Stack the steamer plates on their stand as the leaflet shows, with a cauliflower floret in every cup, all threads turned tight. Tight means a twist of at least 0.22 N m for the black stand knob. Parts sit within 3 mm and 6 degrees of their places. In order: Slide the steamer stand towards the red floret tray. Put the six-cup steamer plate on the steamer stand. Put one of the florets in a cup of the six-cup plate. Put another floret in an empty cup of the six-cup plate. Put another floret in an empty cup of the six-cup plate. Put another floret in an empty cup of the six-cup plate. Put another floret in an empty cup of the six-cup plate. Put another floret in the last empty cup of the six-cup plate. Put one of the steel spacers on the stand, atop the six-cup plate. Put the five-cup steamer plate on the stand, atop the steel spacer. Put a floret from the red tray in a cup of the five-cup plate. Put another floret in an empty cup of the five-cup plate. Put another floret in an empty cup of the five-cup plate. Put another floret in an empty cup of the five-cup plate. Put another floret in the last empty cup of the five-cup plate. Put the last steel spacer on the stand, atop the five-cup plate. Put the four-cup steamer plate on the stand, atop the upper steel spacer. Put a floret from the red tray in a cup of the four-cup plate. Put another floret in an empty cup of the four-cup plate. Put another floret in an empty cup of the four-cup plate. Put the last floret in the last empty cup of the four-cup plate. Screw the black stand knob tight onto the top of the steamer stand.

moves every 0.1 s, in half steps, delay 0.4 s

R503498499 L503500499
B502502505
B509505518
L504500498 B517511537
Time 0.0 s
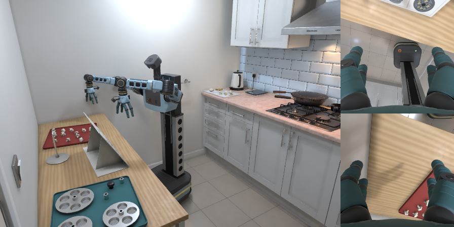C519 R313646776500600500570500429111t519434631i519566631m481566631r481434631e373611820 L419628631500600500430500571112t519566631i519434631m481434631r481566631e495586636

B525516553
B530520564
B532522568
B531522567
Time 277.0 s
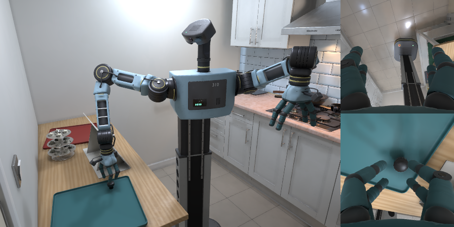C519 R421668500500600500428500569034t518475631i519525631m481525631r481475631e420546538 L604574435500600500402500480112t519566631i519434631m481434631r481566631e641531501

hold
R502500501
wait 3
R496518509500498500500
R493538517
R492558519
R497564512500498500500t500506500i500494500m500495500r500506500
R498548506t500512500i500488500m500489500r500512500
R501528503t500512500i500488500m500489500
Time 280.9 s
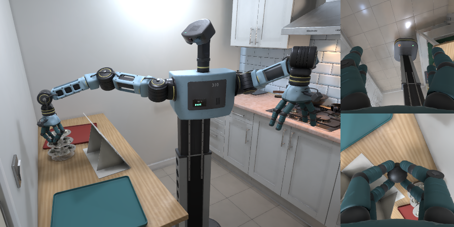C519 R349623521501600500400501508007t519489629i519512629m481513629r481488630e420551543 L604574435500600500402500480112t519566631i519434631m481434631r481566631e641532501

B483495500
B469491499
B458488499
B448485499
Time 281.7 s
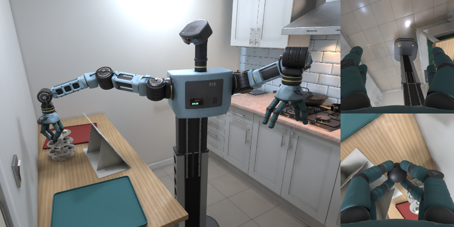C519 R344622530500600500400500508008t519487629i519512630m481513630r481487630e415552554 L600574443500600501402500481112t519566631i519434631m481434631r481566631e636531511

B440482498
B447484499
Ri501491497m501491496r501510496 B455487499
B466490499
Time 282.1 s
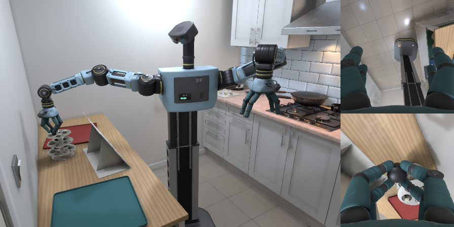C519 R331623555500600500400500508008t519487629i519512630m481513630r481487630e403552577 L586573468500600500402500481112t519566631i519434631m481434631r481566631e623532533

B479494499
Ri501492496m501491496r501510496 B491497500
hold
hold
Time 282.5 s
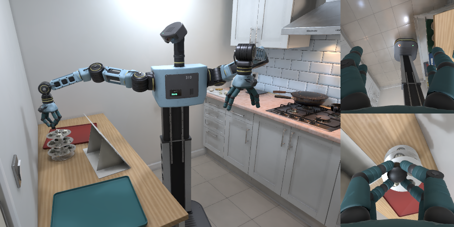C519 R320623577500600500400500508008t519488629i519512630m481513630r481487630e392551598 L575573489500600500402500481112t519566631i519434631m481434631r481566631e613532554

hold
hold
hold
Ri501492497m501491496r501510496
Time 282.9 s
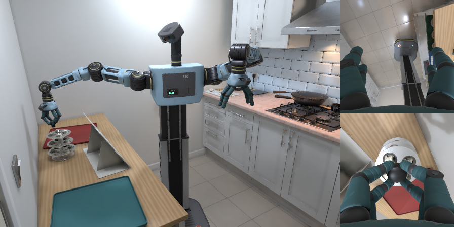C519 R318623582500600500400500509008t519487629i519512630m481513630r481487630e390551604 L572573494500600500402500481112t519566631i519434631m481434631r481566631e610532559

Ri501492497m501491496r501510496
Ri501492497m501491496r501510496
Ri501492497m501491496r501510496
Ri501492497m501491496r501510496
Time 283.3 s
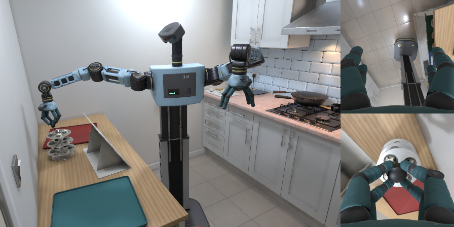C519 R318623581500600500400500508008t519487629i519512629m481513630r481487630e389552603 L572574493500600500402500481112t519566631i519434631m481434631r481566631e610532559

Rt499504499i501492497m501491496r501510496
Ri501492497m501491496r501510496
Ri501492497m501491496r501510496
R502506516500492500500i501492497m501491497r501510496
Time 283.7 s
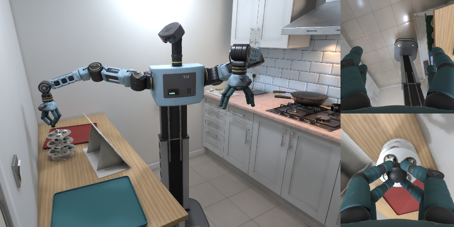C519 R318623581500600500400500509008t519487629i519512629m481513630r481487630e389551603 L573574493500600500402500481112t519566631i519434631m481434631r481566631e610532559

R502518537500482500500i501492497m501491497r501510496
R502530559500472500500i501492497m501491496r501510495
R502536570500466500500i501492497m501491496r501510496
R504532560500470500500t500505498i501491496m501490495r501511495
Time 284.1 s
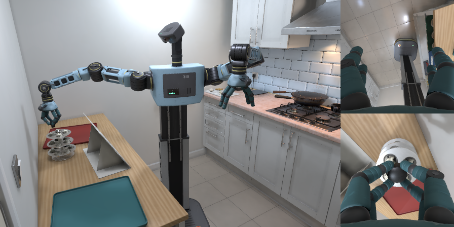C519 R318623581500600500400500509009t519487630i519512629m481513629r481487630e389551603 L572573493500600500402500481112t519566631i519434631m481434631r481566631e610532559

R502520540t499506498i501489496m501488495r501513495
Rt499507497i501487495m501486494r501515494
Rt499504499i501492497m501491497r501510496
Ri501492497m501491497r501510496
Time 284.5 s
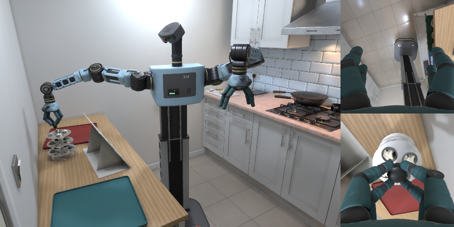C519 R318626588500600500400500497009t519487630i519512629m481513629r481487630e390554606 L573574493500600500402500481112t519566631i519434631m481434631r481566631e610532559

Ri501492497m501491497r501510496
Ri501492497m501491496r501510496
R502500504i501492497m501491496r501510496
R502506504i501492497m501491496r501510496
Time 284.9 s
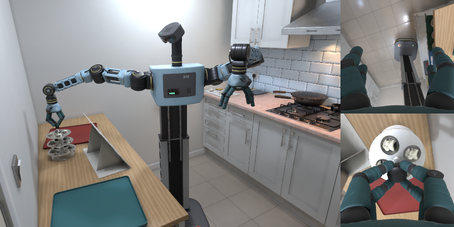C519 R318629592500600500401500488008t518488630i519512630m481513629r481487630e390555607 L573574493500600500402500481112t519566631i519434631m481434631r481566631e610532559

R504510505i501492497m501491496r501510496
R502512504499500502500i501492497m501491496r501510496
R502514504i501492497m501491496r501510496
R503514502i501492497m501491497r501510496
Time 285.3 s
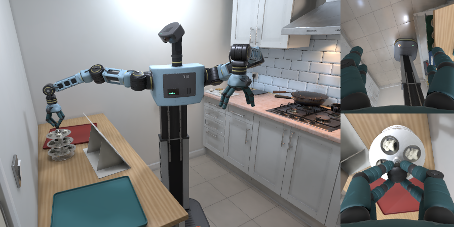C519 R318629592500600500401500488008t518487630i519512630m481513629r481487630e390555607 L572574493500600500402500481112t519566631i519434631m481434631r481566631e610532559

R503514502i501492497m501491497r501510496
R503514502i501492497m501491497r501510496
R503512502i501492497m501491496r501510496
Ri501492497m501491496r501510496
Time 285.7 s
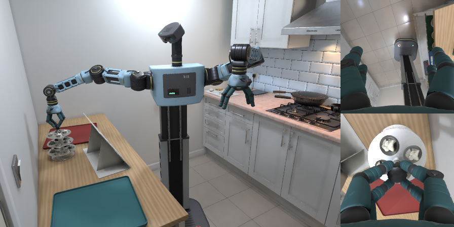C519 R318632593500600500401500488009t518487630i519512630m481513629r481487630e390556608 L573574493500600500402500481112t519566631i519434631m481434631r481566631e610532559

Ri501492497m501491496r501510496
R503498502t500505497i501490495m501489495r501512495
Rt500506497i501488495m501487495r501512495
Ri501488495m501487495r501512495
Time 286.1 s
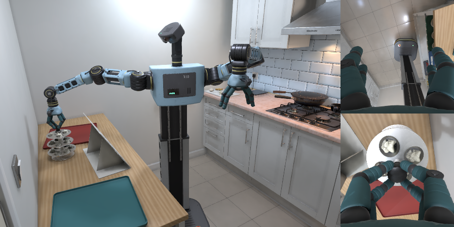C519 R318634593500600500401500488008t518488630i519513630m481514630r481487630e390557608 L572574493500600500402500481112t519566631i519434631m481434631r481566631e610532559

Ri501489495m501487495r501512495
Ri501489495m501488495r501512495
Ri502489495m501488495r501512495
R502498501500502500500t499503499i502492497m502491496r502509496
R502498501500504500500i502492497m502491496r502509496
R502498501500510500500i502492497m502490496r502509496
R502498501500524500500i502492497m502490496r502510496
R502498501500548500500i502492497m502490496r502509496
R503498502500584500500i502492497m502490496r502509496
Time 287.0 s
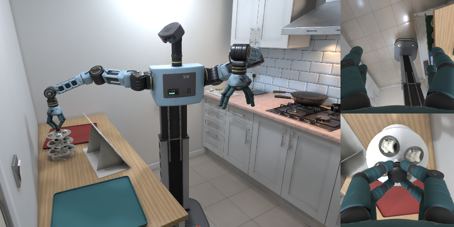C519 R318634593500600500401500488008t519488629i519512630m481513629r481488630e390557608 L572574493500600500402500481112t519566631i519434631m481434631r481566631e610532559

R503498502500618500500i502492497m502490496r502509496
R503498502499642502500t499505498i502491496m502490496r502511496
R503498502499652502500t499506498i502489495m502488495r502512495
R503498502500656500500t500507497i502487494m502486494r502514494
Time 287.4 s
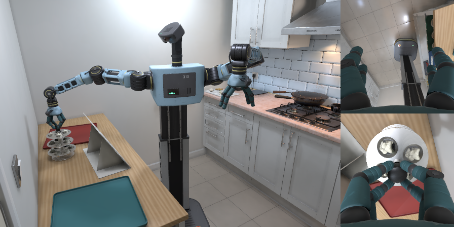C519 R318634593500600500400500504008t518488630i519512630m481514629r481487629e390557607 L573574493500600500402500481112t519566631i519434631m481434631r481566631e610532559

R503498502500658500500t500508497i502486494m502485493r502515494
R503498502500658500500i502486494m502485493r502514494
R503498502500658500500i502486494m502485493r502514494
R503498502500658500500i502486493m502485493r502514493
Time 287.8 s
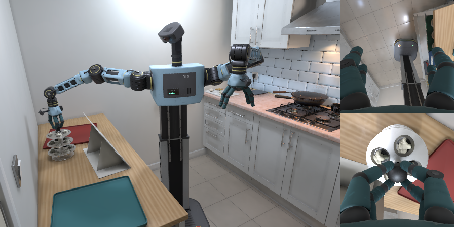C519 R318634593500600500428500569008t518488629i519512630m481514629r481488629e390555606 L572574493500600500402500481112t519566631i519434631m481434631r481566631e610532559

R503498502500658500500i502486493m502485493r502514493
R503498502500658500500i502486494m502485494r502514494
R503498502500658500500i502486494m502485493r502514493e497492483
R503498502500658500500i502486494m502485493r502514493
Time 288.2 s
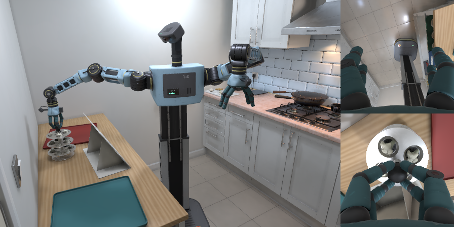C519 R318634593500600500504500600007t519488629i519512630m481513629r481488629e389553604 L572574493500600500402500481112t519566631i519434631m481434631r481566631e610532559

R503498502500658500500t499507497i502486494m502486493r502515493
R504498501500658500500i502487494m502486493r502515493
R503498499500658500500i502487494m502486493r502515493
R503498499500658500500i502487494m502486494r502515494
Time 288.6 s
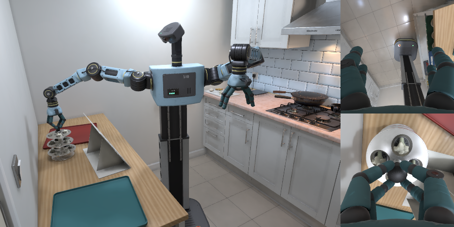C519 R318634593500600500578500563007t519488629i519512629m481513629r481488629e389551601 L572574493500600500402500481112t519566631i519434631m481434631r481566631e610532559

R502498501500658500500i502487494m502486494r502515494
R502498501500658500500i502487494m502486494r502515494
R502498501498658499500i502487494m502486493r502515493
R502498501498658499500i502487494m502486493r502515493e498500482
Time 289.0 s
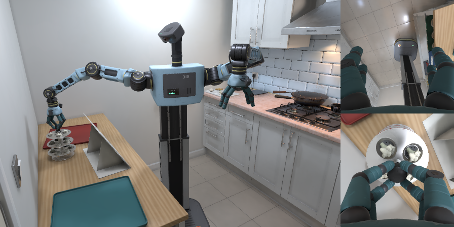C519 R318634593500600500599500484007t519488629i519512629m481513629r481488629e389549598 L572574493500600500402500481112t519566631i519434631m481434631r481566631e610532559

R502498501498658499500i502487494m502486493r502515493
R502498501500656500500i502487494m502486494r502515493
R502498501500656500500i502487494m502486494r502515493
R502500501500658500500i502487494m502486494r502515493
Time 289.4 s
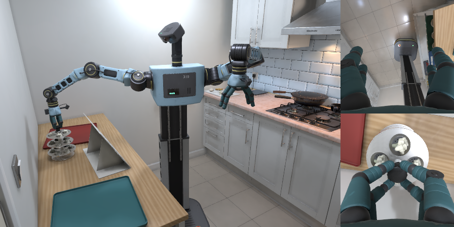C519 R318634593500600500562500422007t519488629i519512629m481513629r481488630e388548594 L573574493500600500402500481112t519566631i519434631m481434631r481566631e610532559

R502500501498652499500t499505498i501491496m501490496r501511496
R503500502498628499500t500502500i500497499m500497499r500503499
R503498502500594500500t500499500i500501500m500501500r500499500
R502500501500554500500t500497500i500503500m500503500r500497500
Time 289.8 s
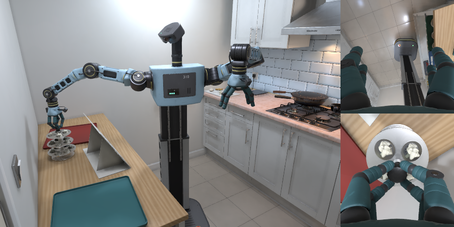C519 R318634593500600500473500404007t519488629i519512629m481513629r481488630e388547591 L573574493500600500402500481112t519566631i519434631m481434631r481566631e610532559

R502500501500520500500t500494500i500506500m500505500r500494500
R503500502499486502500t500490501i500510501m500510501r500490501
R503498502499456502500t500489501i500512501m500510501r500489501
R503498502499416502500t500494501i500507501m500506501
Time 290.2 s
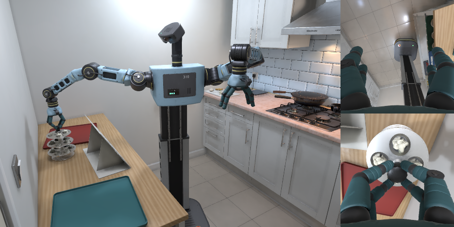C519 R318634593500600500419500441010t519487630i519513630m481514630r481486630e387547587 L573574493500600500402500481112t519566631i519434631m481434631r481566631e610532559

R502496504500384500500i500503501m500502501r500497501
R502498504500360500500
R502498504500350500500
R501498503500346500500r500501500e505506529
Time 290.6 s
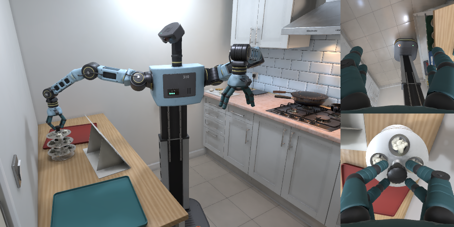C519 R318634592500600500423500436030t519476630i519523630m481523630r481477630e388547587 L573574493500600500402500481112t519566631i519434631m481434631r481566631e610532559

R501498503500346500500
R502498501500346500500
R503498502500346500500
R503498502502346501500
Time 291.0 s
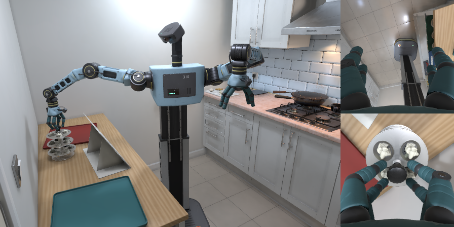C519 R318634593500600500485500401032t519476631i519524631m481524631r481475631e388547590 L573574493500600500402500481112t519566631i519434631m481434631r481566631e610532559

R502498504501346503500
R502498501499346502500
R501498503500344500500
R502498501500344500500
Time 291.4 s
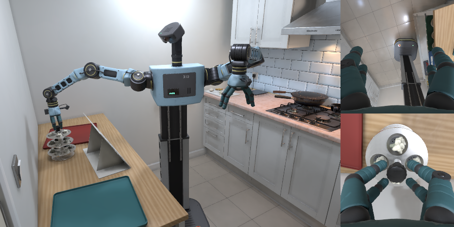C519 R318634593500600500563500422032t519476631i519524631m481524631r481476631e388548594 L573574493500600500402500481112t519566631i519434631m481434631r481566631e610532559

R501500503500344500500
R502500504500346500500
R502498504499346502500
R503498502499346502500
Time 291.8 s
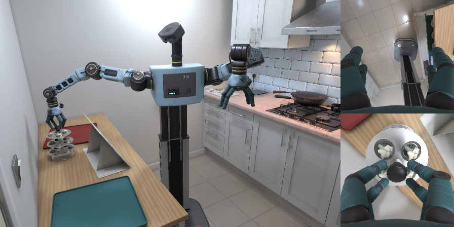C519 R318634592500600500600500494032t519476631i519524631m481524631r481476631e388549598 L573574493500600500402500481112t519566631i519434631m481434631r481566631e610532559

R503498502499346502500
R503498502500346500500
R501498503500346500500
R501498503500344500500e505520518
